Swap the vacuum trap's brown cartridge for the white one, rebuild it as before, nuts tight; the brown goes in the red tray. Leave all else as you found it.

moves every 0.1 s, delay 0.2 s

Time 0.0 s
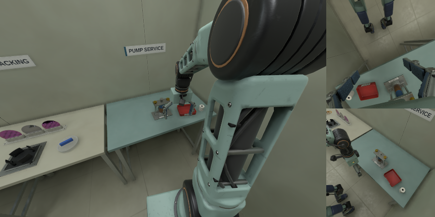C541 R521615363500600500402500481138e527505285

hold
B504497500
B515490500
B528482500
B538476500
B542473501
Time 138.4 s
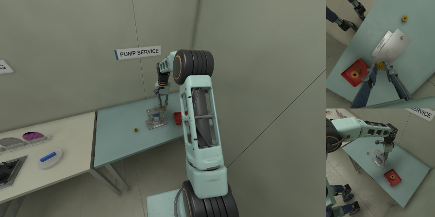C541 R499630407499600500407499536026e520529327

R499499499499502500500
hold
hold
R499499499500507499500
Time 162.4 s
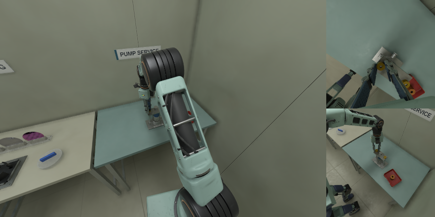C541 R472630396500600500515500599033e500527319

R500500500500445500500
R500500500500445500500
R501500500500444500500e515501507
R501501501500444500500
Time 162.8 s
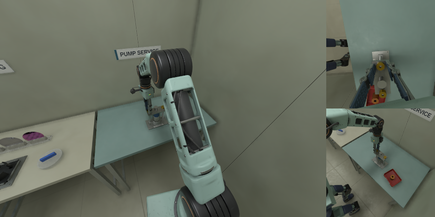C541 R472630396500600500437500578037e505527321

R500500500500445500500
R499500499499445500500
R500500500499444500500
R501500501499444500500
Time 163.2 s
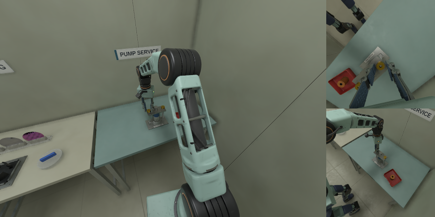C541 R472630396500600501400500505037e510528323

R500500500500445501500
R500500500500444501500
R501500500499444500500
R500500500499444500500
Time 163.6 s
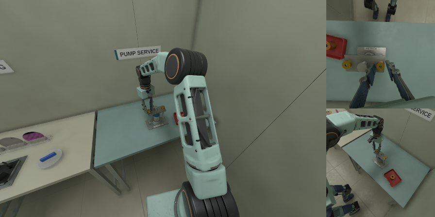C541 R472630396500600500429500429037e516529326

R500500500500445500500e515506508
R500500500500445500500
R500501500500445500500
R500500500499445500500
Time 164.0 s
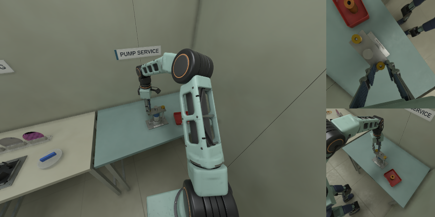C541 R473630396500600500506500400037e522531329

R500500500499444500500
R500500501500445501500
R500501500500444501500
R500500500500444500500
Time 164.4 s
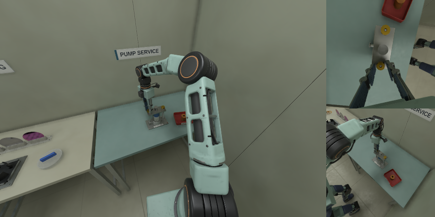C541 R472630396501600500577499437037e527534332

R500500500499451500475
R501500500500489500500
R500500500500529500500e496496497
R499500499500548500500
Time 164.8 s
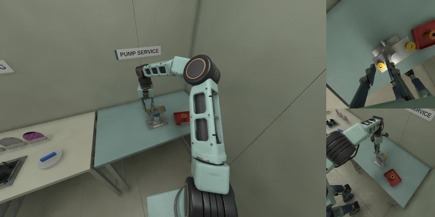C541 R473630396500600500599500512037e531538334

R500500500500551500500
R500500500500551499500
R500500500500551499500
R500500500501551499500
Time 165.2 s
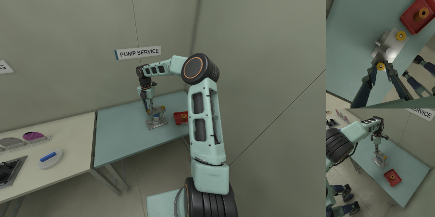C541 R473630396500600500590500456027e528535333

R500500500501551499500
R499500500500551499500
R499499500500551500500e491496495
R499499500500550500500
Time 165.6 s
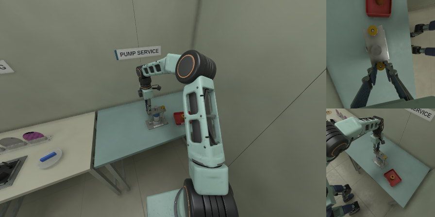C541 R473630396500600500534500406027e523532330

R499499500500551499500
R499499500500551499500
R499499500501551499500
R499499500501551500500
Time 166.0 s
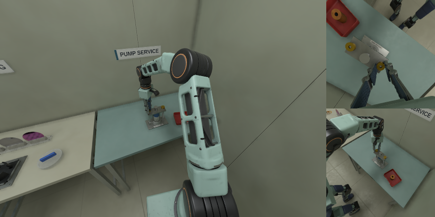C541 R473630396500600500460500408027e518530327

R499499500501551499500
R499499500501551499500
R499499500501551499500
R499499500501551499500
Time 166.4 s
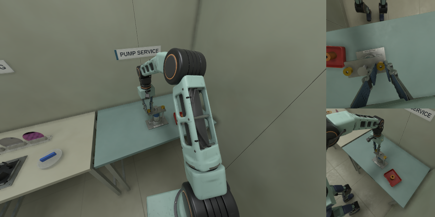C541 R472630396500600499407499462027e513529325

R499499500501547499500
R499499500500530499500
R499499500500511499500
hold
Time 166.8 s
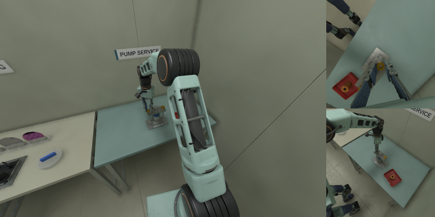C541 R472630396499600500406499535027e508528322

hold
R500499500500507499500
R500499500500515499500
R500499500500518499500
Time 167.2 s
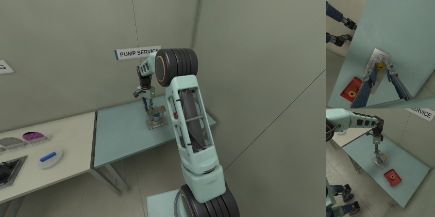C541 R472630396499600500410499545027e508527322

R500499500500519499500
R499499500500519499500
R500499500500519499500
R500499500500519499500e498501501
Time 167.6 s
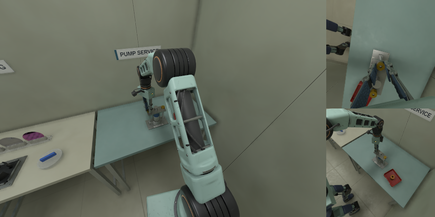C541 R472631396500600500424499565027e506527321

R500500500500497500500e501500500
hold
hold
hold
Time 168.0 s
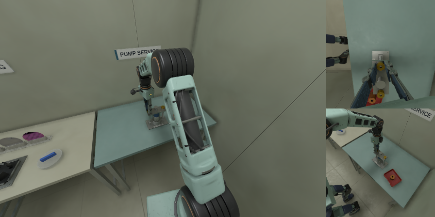C541 R472631396500600500436500577027e505527321

hold
R500500500500508500500
R500500500500517500500
R500500500500514500500
hold
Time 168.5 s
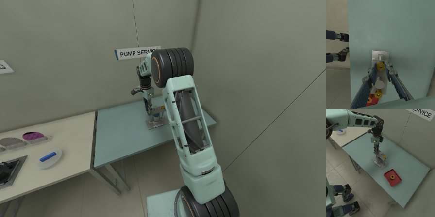C541 R472630396500600500436500577027e505527321

hold
R500499500500502500517
hold
R500498500
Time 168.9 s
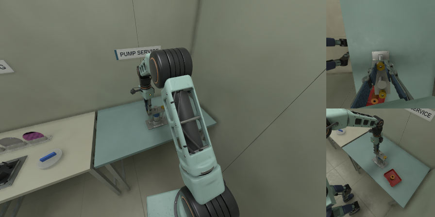C541 R472630396500600500444500583027e504527320

R500497500
R500490499
R501481498500500500540
R503470493500500500540
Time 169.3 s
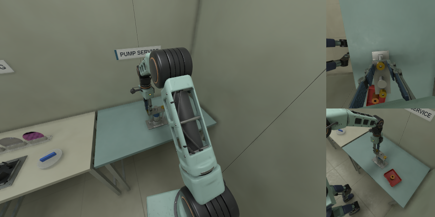C541 R472630396500600500445500584044e504527320

R505463488500500500540
R508464481
R510469477
R508477480
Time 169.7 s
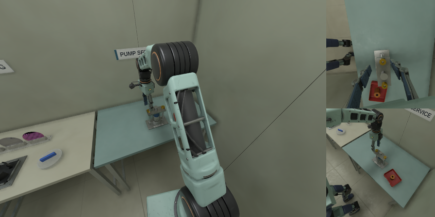C541 R474618393500600501446499584075e506522315

R506485486
R503493493
hold
hold
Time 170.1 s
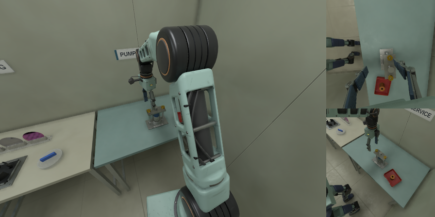C541 R477607385500600501445499584089e510515306

hold
hold
hold
hold
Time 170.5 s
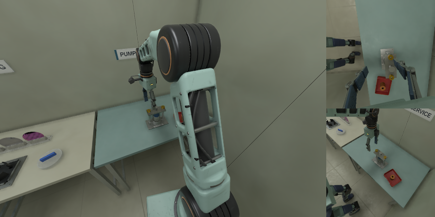C541 R477607384500600500445499584089e510515305

hold
hold
hold
hold
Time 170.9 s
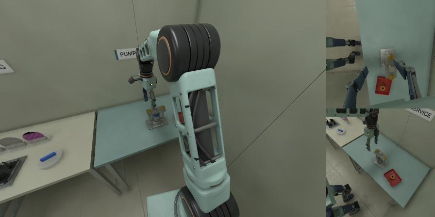C541 R477607384500600500445500584089e510515305

hold
hold
hold
hold
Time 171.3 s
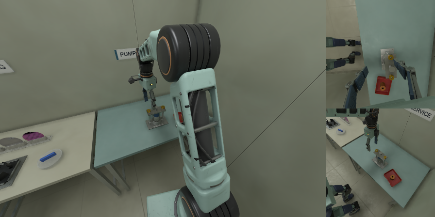C541 R477607384500600500445500584089e510515305

done
